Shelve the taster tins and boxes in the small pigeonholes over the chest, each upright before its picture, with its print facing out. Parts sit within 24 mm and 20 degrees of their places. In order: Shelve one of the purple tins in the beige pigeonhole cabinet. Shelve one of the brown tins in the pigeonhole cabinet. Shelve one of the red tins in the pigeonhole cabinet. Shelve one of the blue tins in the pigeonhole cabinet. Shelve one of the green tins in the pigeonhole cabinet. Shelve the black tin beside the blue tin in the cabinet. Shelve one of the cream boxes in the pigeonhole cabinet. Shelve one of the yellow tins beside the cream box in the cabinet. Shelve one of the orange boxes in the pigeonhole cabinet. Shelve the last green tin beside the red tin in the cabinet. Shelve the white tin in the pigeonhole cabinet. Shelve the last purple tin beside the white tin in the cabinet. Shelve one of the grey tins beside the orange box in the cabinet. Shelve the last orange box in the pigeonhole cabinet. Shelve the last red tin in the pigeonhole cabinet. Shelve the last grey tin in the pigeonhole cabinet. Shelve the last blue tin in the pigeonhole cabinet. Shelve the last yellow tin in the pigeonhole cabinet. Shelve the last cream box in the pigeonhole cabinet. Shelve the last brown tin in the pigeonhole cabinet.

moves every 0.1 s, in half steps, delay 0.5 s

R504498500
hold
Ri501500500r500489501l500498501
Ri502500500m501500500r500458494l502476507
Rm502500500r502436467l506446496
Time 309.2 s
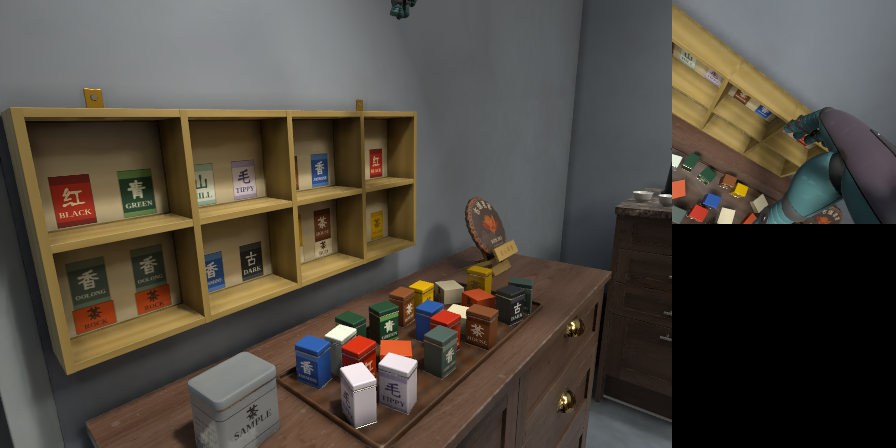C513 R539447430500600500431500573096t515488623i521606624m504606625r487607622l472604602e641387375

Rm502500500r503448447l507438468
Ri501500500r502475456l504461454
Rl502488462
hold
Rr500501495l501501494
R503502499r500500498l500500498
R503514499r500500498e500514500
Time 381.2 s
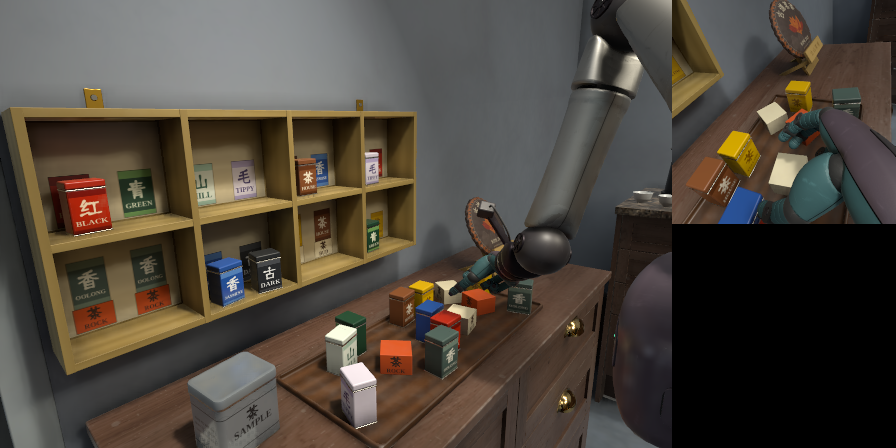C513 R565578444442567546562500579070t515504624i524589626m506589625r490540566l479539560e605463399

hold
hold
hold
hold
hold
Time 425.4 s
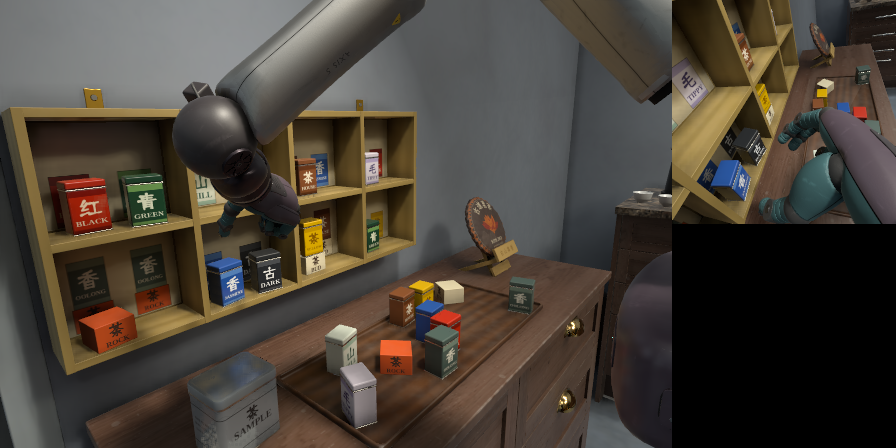C513 R470533395451567555575500566064t515507624i524586625m506586625r490541566l479539559e540445360

R594608550498476499500
R569598541498482499500
R541594533498486499500
R517584525500492500500
R503568518
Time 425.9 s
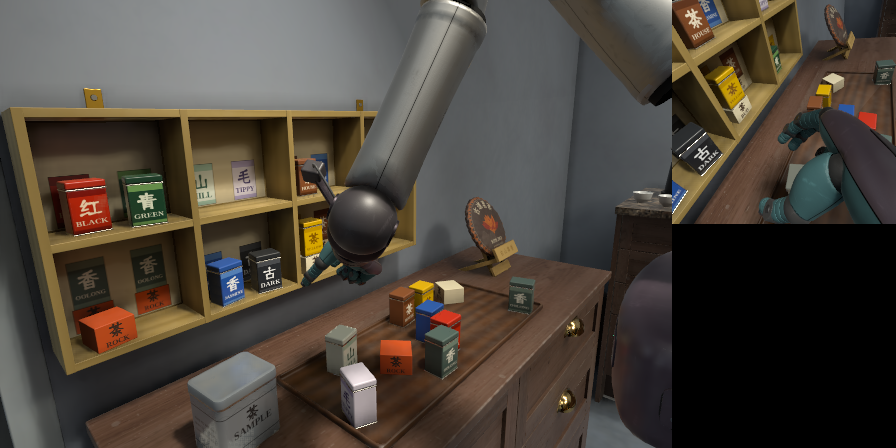C513 R496557406442568546562500579064t515507624i524586625m506586625r490541566l479539559e546445369

R496544510
hold
R500508500
hold
hold
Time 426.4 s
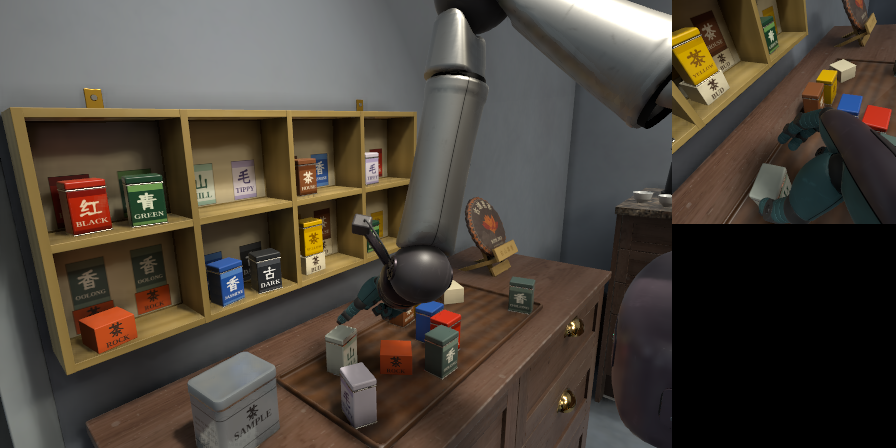C513 R506577414438568539553500585064t515507624i524586625m506586625r490541566l479539559e545458382

hold
hold
R500498500
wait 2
R496504502
R492512505
R487526509
R485536509
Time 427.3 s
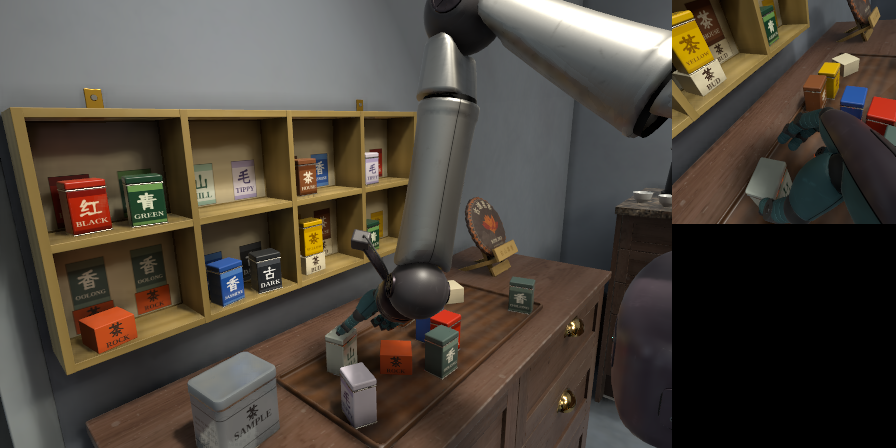C513 R505581414438568539553500585064t515507624i524586625m506586625r490541566l479539559e542464384

R485544509
R489544507t500506500i500493500m500494500
R492538505t500502500i500498500m500499500
R496530502t501507500i500496500m500497500r500500499l500500499
R499518502t500504500i500495500m500495500r500499500l501500500
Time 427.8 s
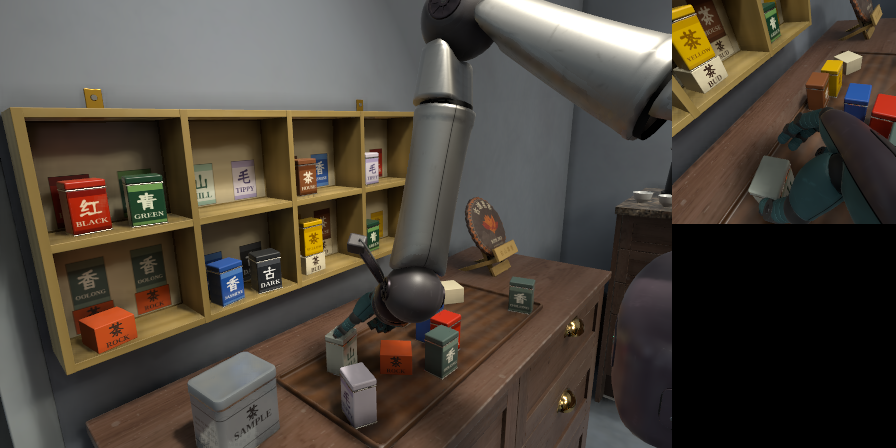C513 R503584415438568539553500585064t515507624i524586625m506586625r490541566l479539559e541466384

Rt500504500i500495500m500495500
Rt500504500i500495500m500495500r500500501l500500501
R503500499t500499500i500501500m500495500
Rt500503500i500499500m500499500
Rt500509499i499496500m500497499r500500498l500500498
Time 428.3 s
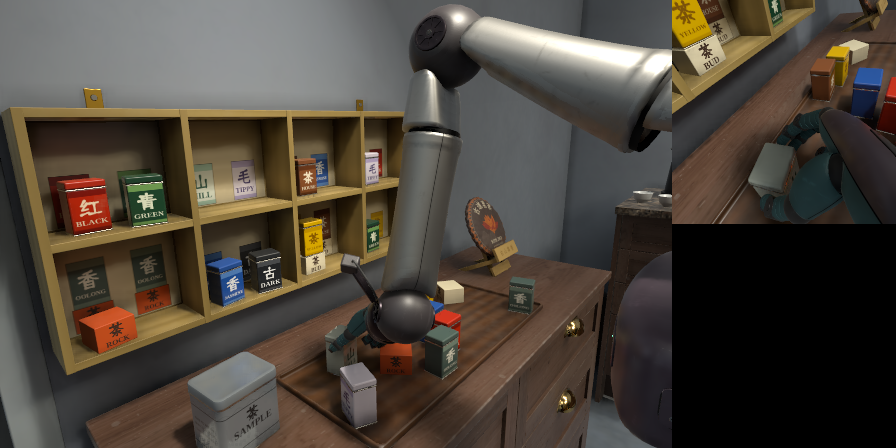C513 R501591417438568539553500585055t515512624i524582625m506583625r490541565l479539559e538474386

Rt501516497i499492499m500495498r500500497
R503498499t501516497m500493498l501500497
R503488499t501517498i499491499m500492499r500500497l501501497
R503474499t501516498r500500497
R496450500r500500497l501500498
R485428502500502500500m500492498r500500497l500500498e525438483
R465408504500504500500
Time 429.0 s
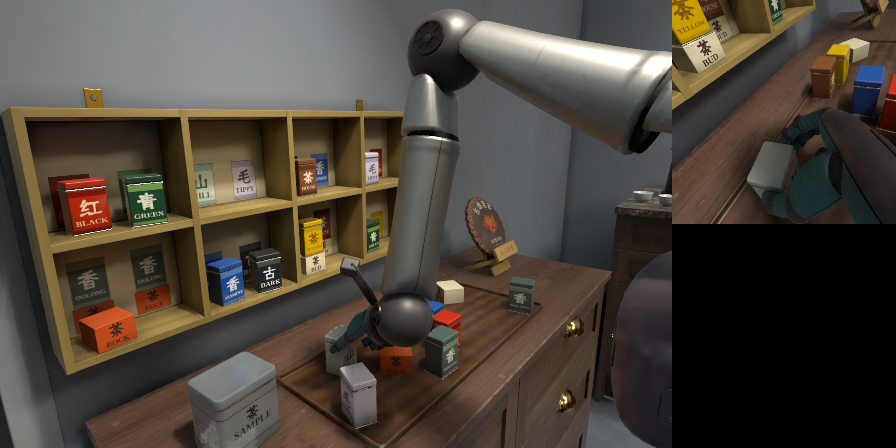C513 R501592417438568539553500585048t515515624i524578625m506578625r490540565l478539558e537475387

R447394505500508500500i500491499r500501497l500500498
R427374503500510500500
R415358500500512500500r500501498l500501498
R408344496499512502500
R408336492499512502500r499501498
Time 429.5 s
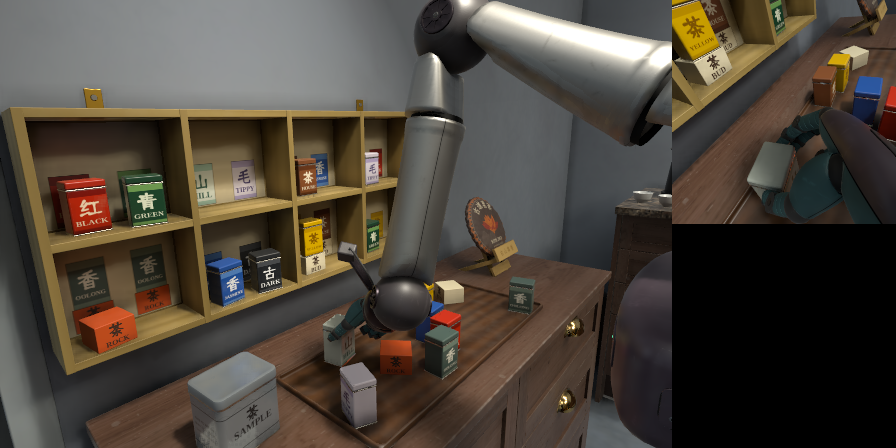C513 R500585417438568539553500585047t515515624i523578625m506578625r490540560l479540554e539469385

R413332485499512502500
R417330478500512500500
R424332473500514500500r500502499l500501499
R432338469500514500500
R443356466500512500500
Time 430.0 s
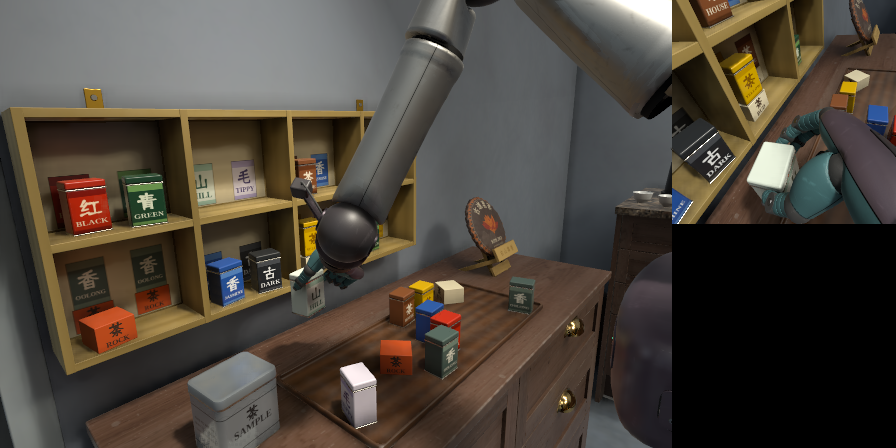C513 R487562418441568543559500581047t515515624i524577626m506577625r490541557l479541552e544452375

R455378469500510500500
R470410476
R482438484
R494464491
hold
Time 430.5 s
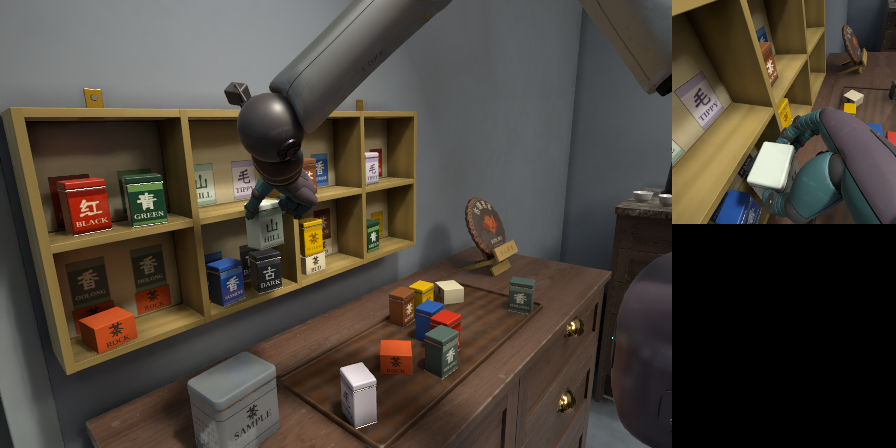C513 R469526414445568548566500575047t515515624i524577626m506577625r490543556l478542551e549440363

R503492499
hold
hold
hold
hold
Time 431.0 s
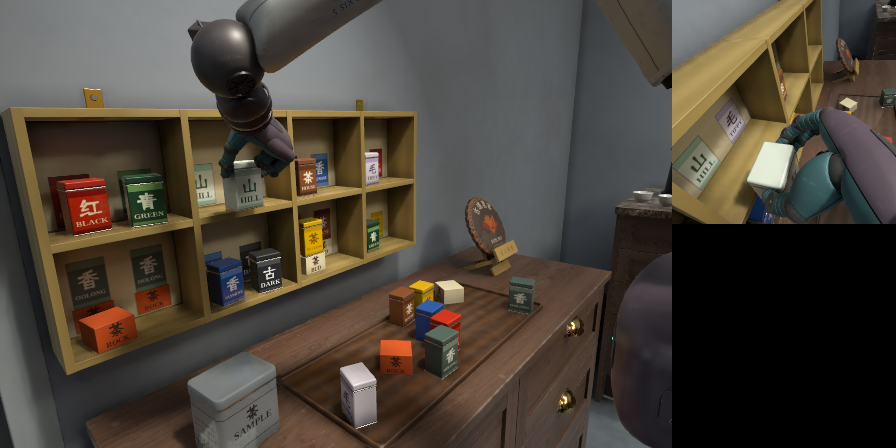C513 R463511410447569550569500573047t515515624i524577626m506577625r490543555l478542551e550437359

hold
R504500500
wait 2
R497500508
R487500518
R468502536500502500500
R452504550
R440508561
R439508563
R445506557
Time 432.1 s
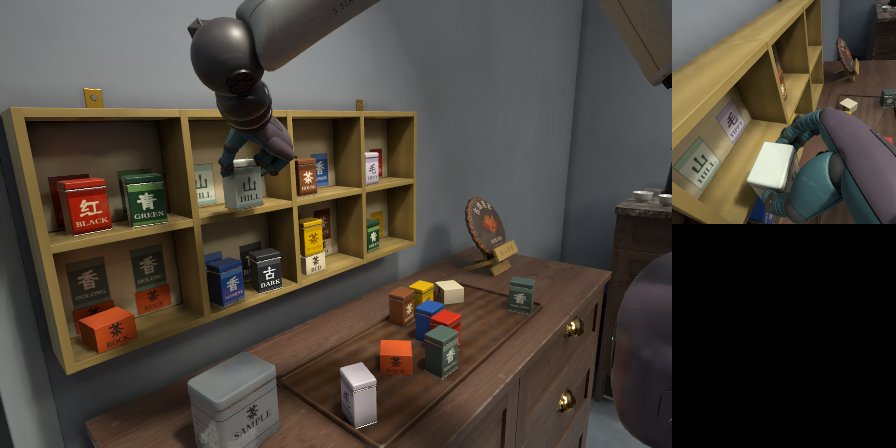C513 R463511410447568550569500573047t515515624i524577626m506577625r490543555l478542551e550437359

R456506548501500503500
R470506533
R485508519t501512498i499494499m499494498
R495508508t500504500i500498500m500498500
R502508501t500499500i500501500m500501500
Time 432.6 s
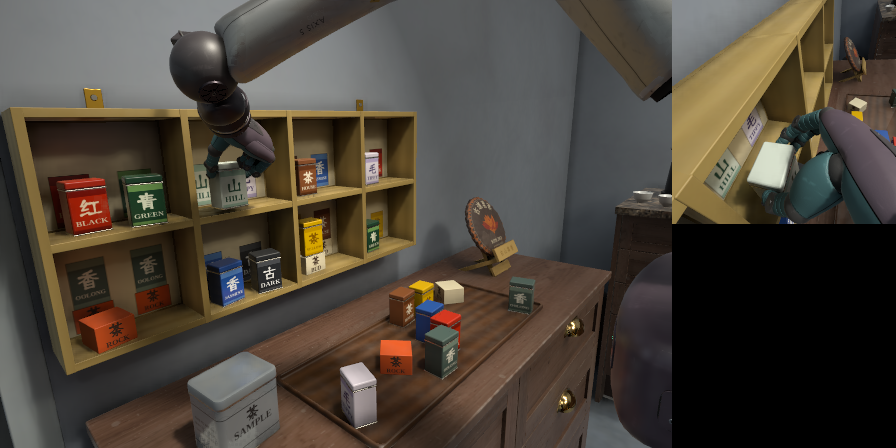C513 R454513419448569551570500572047t515515624i524577626m506577625r490543555l478542551e543444363

R503506499t500497500i500503500m500503500
Rt500496500i500505500m500505500
hold
Ri500503500r500499502l500499501
Rr500496504l501497503
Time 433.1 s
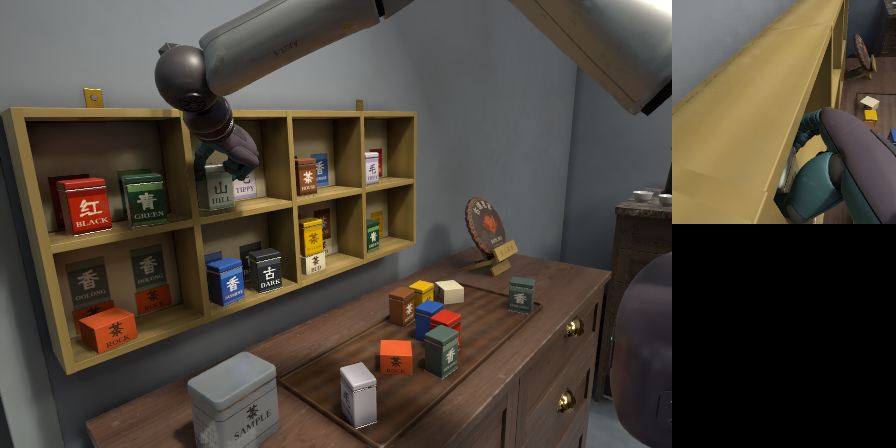C513 R447514426447568551570500572048t515515624i524577625m506578625r490543555l478542551e538450366

Rr500499505l500499504
R508498495r500499503l501498504
R516496489r500500506l501499506
R530494474t500501500l501499504
R548490457r500499505
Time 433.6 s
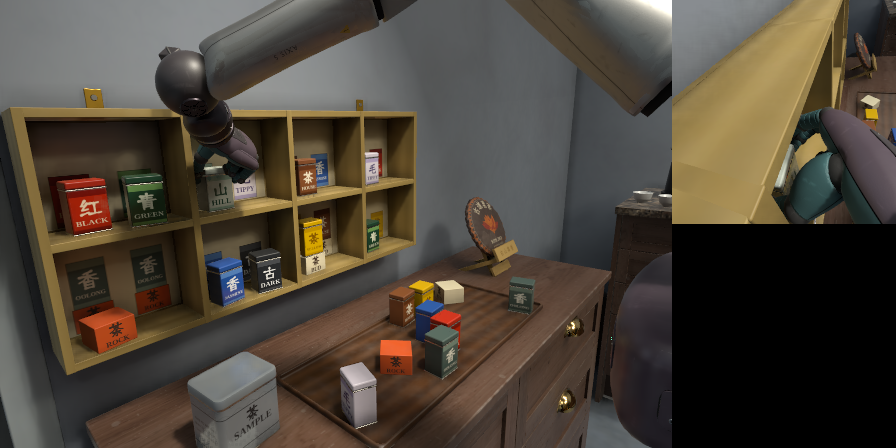C513 R447515426447568551570500572057t515510624i524583626m506583625r490543556l478542551e538451366

R562492447500496500500r500500502l500500501
R566498447500488500500l500500501
R567516457500476500500t500497500i500503500m500503500
R565540472500462500500e568454501
R567562481500448500500m500503500e574460507
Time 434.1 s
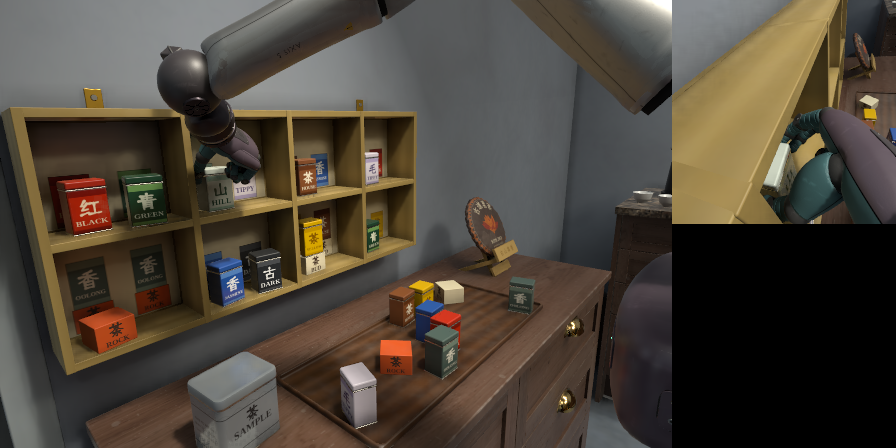C513 R448515424447568551570500572058t515510624i524583626m506583625r490540564l479539558e539449365

R576582482500436500500e575464512
R586596476498430499500e573472516
R596604471498428499500e570484528
R602608465498430496500e572506558
R606612460499432497500e580528586
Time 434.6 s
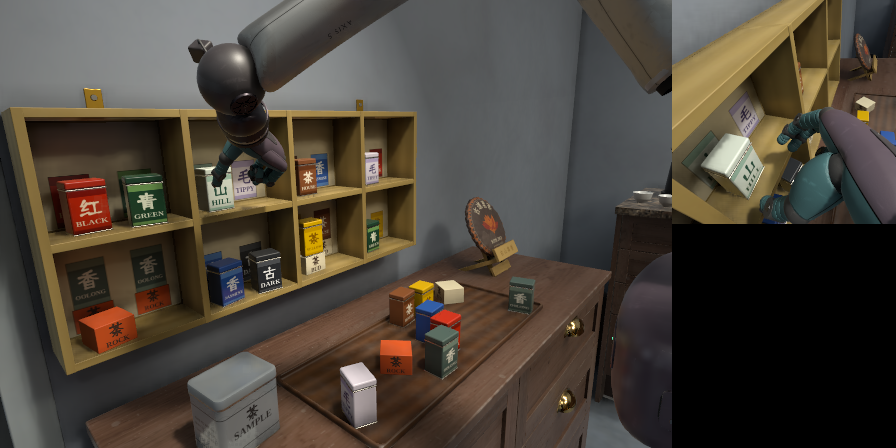C513 R460516415442568546562500579061t515509624i524585626m506585625r490540566l479539559e550439362

R610614454498434499500e589550611
R614614447497438501500e598570621
R618612440499442502500
R618606437499448502500
R612600436501456503500
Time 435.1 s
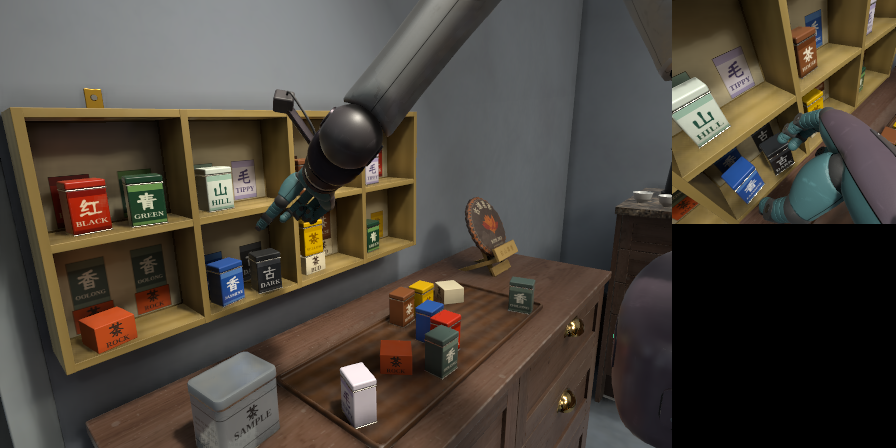C513 R475534410428568516521499598063t515508624i524586626m506586625r490540566l479539559e564434367

R597586443499466502500
R580578449499474502500
R551576461499482502500
R526580469500488500500
R506570480
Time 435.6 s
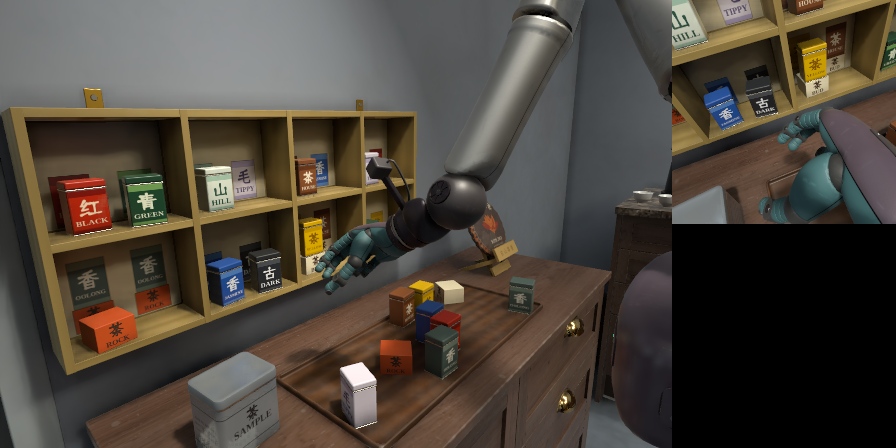C513 R497558400429569486481500598063t515508624i524586626m506586625r490540566l479539559e582447389

R497554486
R496530491
R499514494
hold
hold
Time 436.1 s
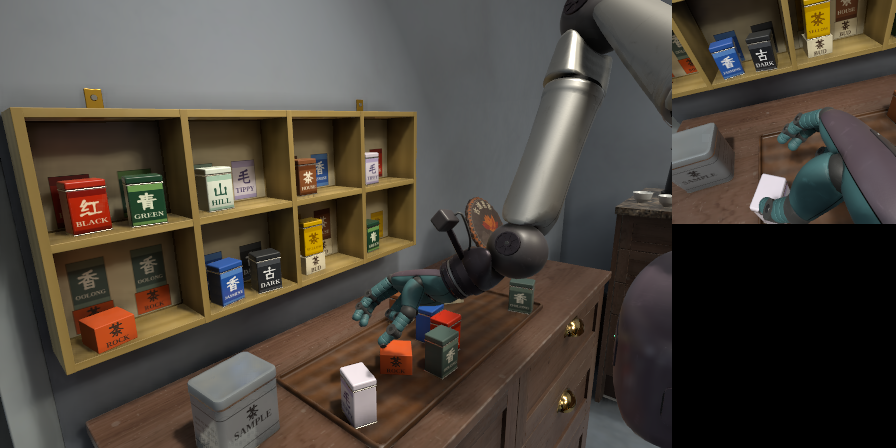C513 R512574390432568473464500593063t515508624i524586626m506586625r490540566l479539559e595465402

hold
hold
hold
R498498499
hold
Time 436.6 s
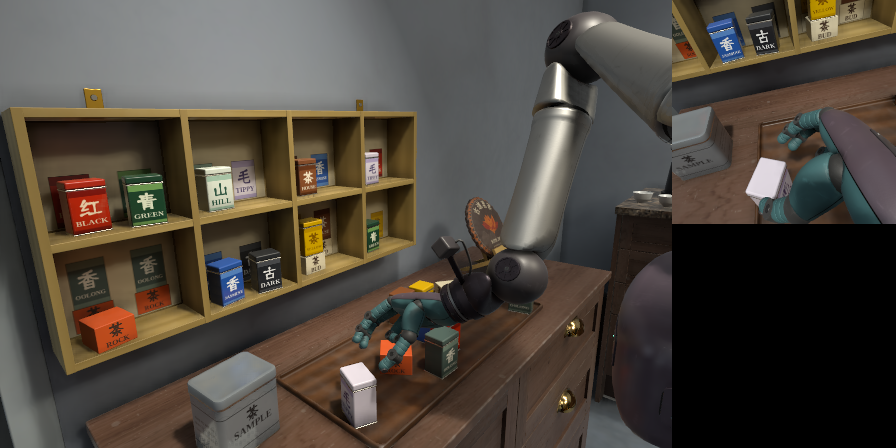C513 R512581388432568473463500593063t515508624i524586626m506586625r490540566l479539559e592473406

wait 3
R496504495
R492512495
R485526490
R482536491
R482544491
R486544491t500506500i500495500m500494500
R492538495t500501500i499500500m500498500
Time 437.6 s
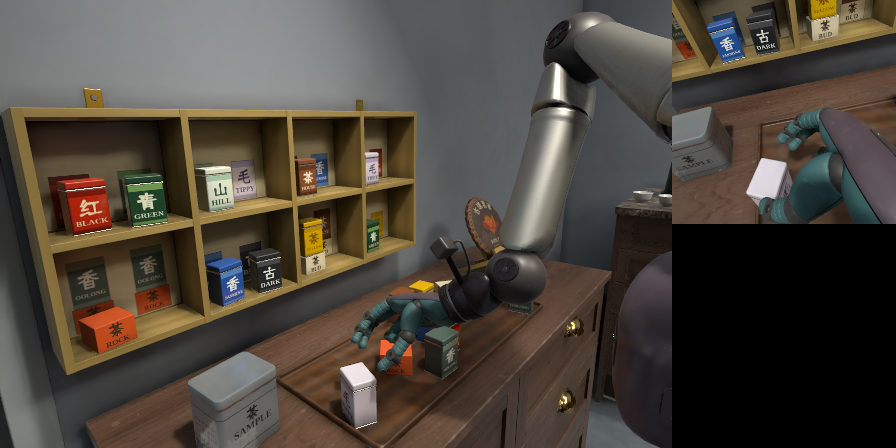C513 R511582388432568473463500593063t515508624i524586626m506586625r490540566l479539559e592473406

R496530495t501506500i499498500m500497500r500500499l500500499
R498518496t500504500i500496500m500495500r500500501l501500500
Ri500490500r500500501
Rt500504500i500495500m500495500l500500501
Rt500499500i500495500m500499500
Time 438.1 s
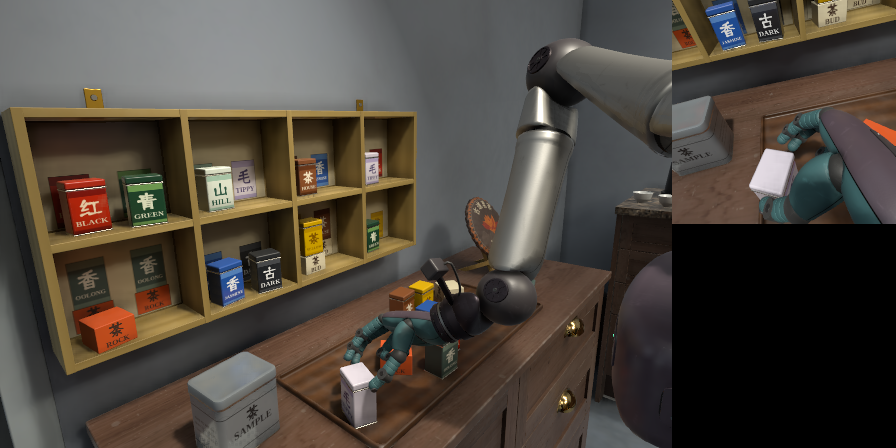C513 R508589387432568473463500593059t515510624i524584626m506584625r490540566l479539559e587481409

Rt500505499i500499499m500498499r500500499
Rt500511498i500496499m500495498r500500497l501500498
R501494498t501517498i499494499m500493498
R501482498i499493499r500500497l501501497
R499464502502502501500t501516498i499491499m500491499r500500497l501500497
R497440505502508501500r500500497
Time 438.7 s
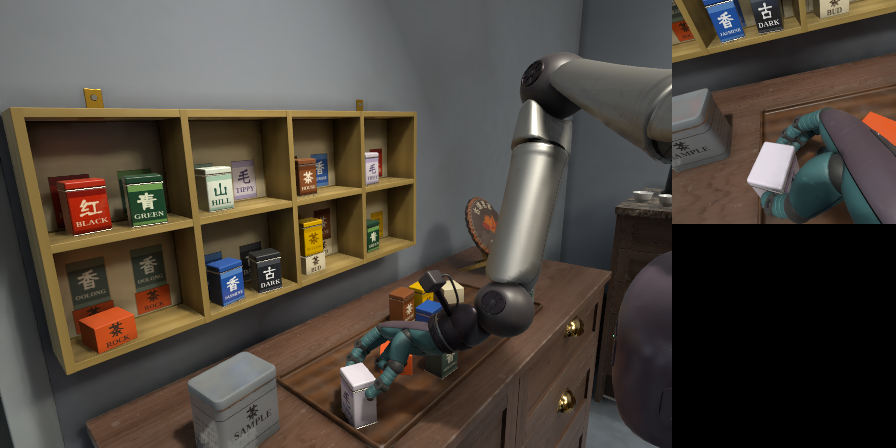C513 R507592386432568473463500593050t515513625i524578626m506578626r490540567l479539560e586485410

R487422513500520500500r500500497l500500498
R474410522500536500500r500500497l500500498
R462400533500550500500
R452390543500564500500r500501497l500501498
R446378548500572500500e433396429
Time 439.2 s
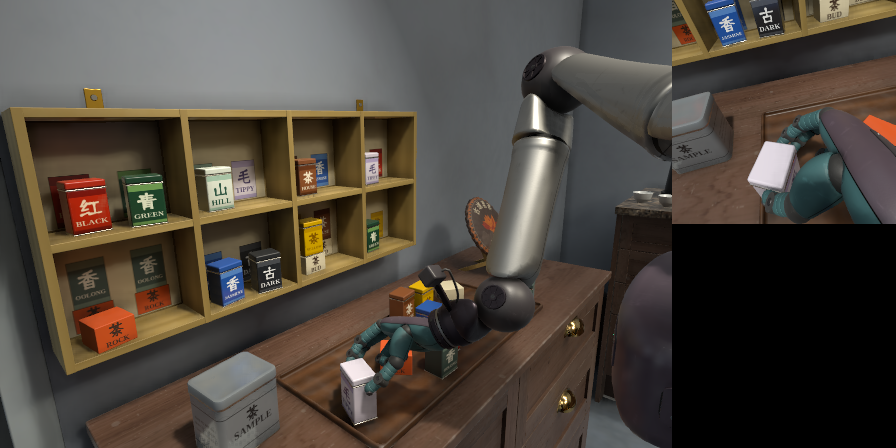C513 R507589386432568473463500593047t515516624i523578625m506578625r490540562l479539556e586483409

R442368551500578500500e435396419
R439360551500580500500r499501498l500501498e441402413
R435356554500580500500e448414415
R431352553500580500500e451434424
R427348556499580502500r500502499l500501499e452456437
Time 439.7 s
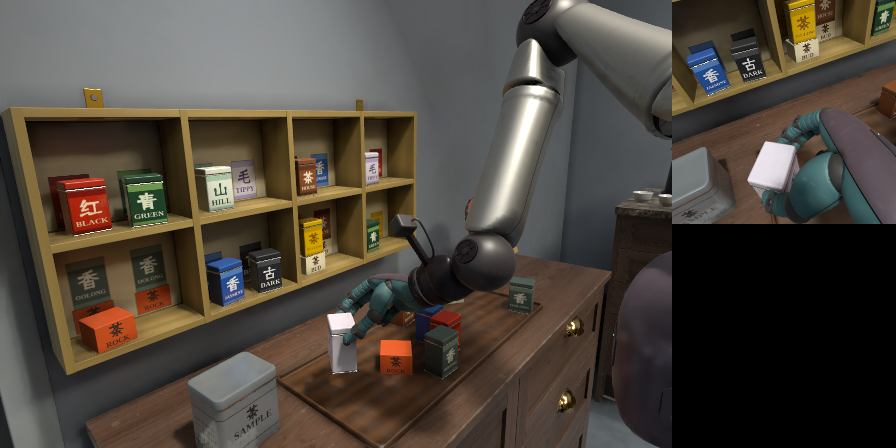C513 R500571394427568494491500600047t515515624i523577625m507578625r491541558l479540553e580467402

R430348555499576502500e450474452
R434354553499570502500e447490464
R444370547498560499500
R453390541497548501500
R465416532498536499500
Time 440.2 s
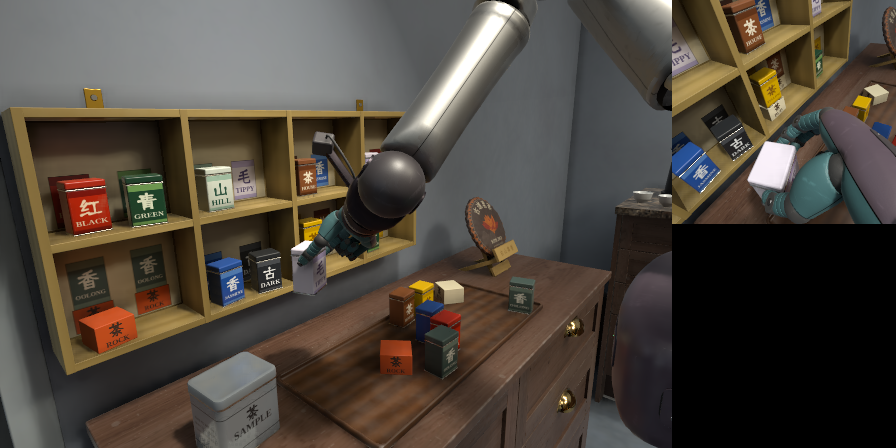C513 R488543406434568532544499590047t515515624i523577625m507577625r490542556l478541551e569448386

R476440523500526500500
R486462515
R495480508502508501500
R500490504
hold
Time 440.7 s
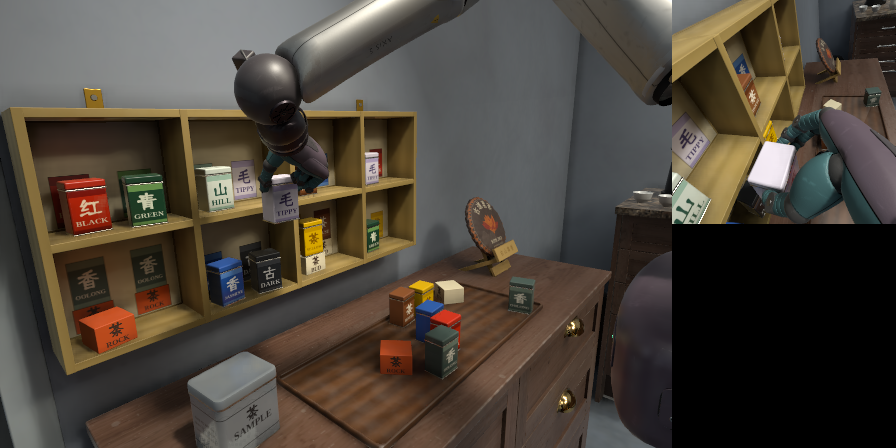C513 R476517417454568556577500564047t515515624i523577625m507577625r490543556l478542550e559445379

hold
hold
hold
hold
R504498500
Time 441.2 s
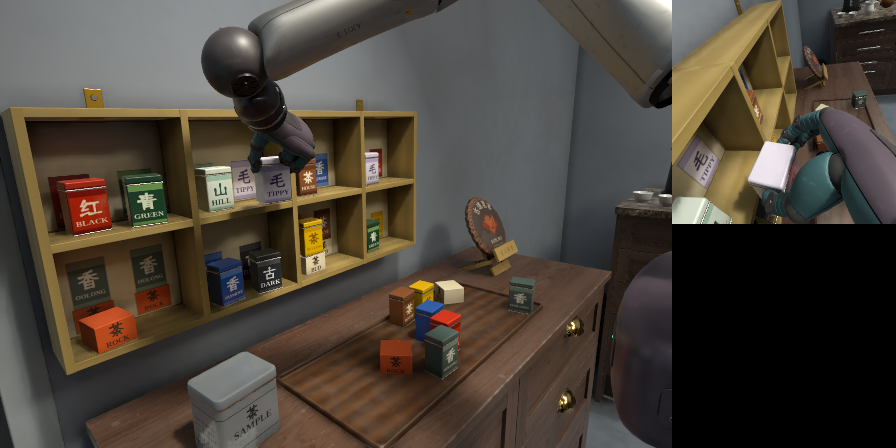C513 R473511420459568560583500556047t515515624i523577625m507577625r490543556l478542550e554446377

R506498502
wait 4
R498500506
R492502516
R481504533
R471508550
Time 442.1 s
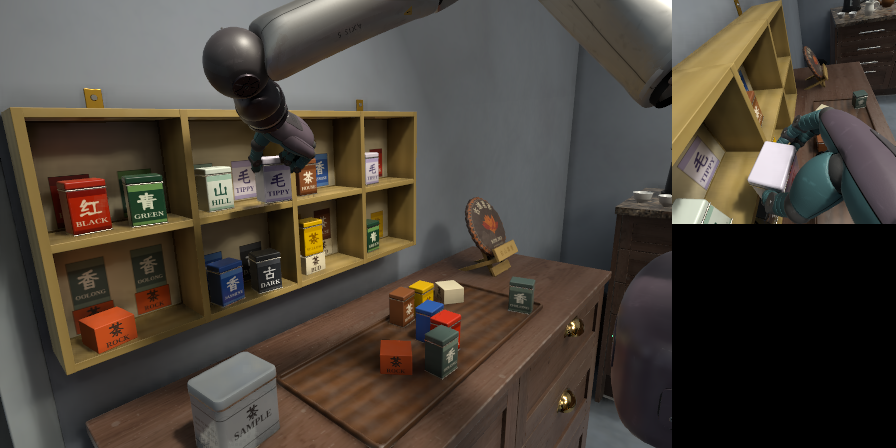C513 R474511420459568561583500556047t515515624i523577625m507577625r490543556l478542550e555446377

R464508560
R460508562
R466508557
R474508545
R483506530
R492506516t501512498i500494499m499493498
